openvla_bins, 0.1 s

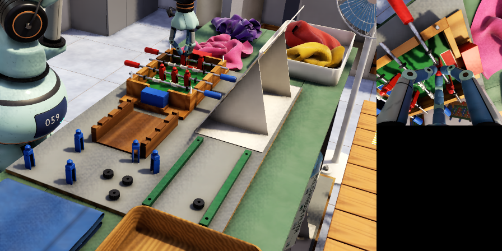R -13 -265 1647, -1 85 53, 99 -6 12, 9, tips 0 -13 146, 10 5 146, -11 5 147. Base. Camera 726, 6 -85 -52

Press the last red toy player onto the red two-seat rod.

128 126 127 128 128 128 0 128 128 128 128 128 127 128 128 128 128 128 128
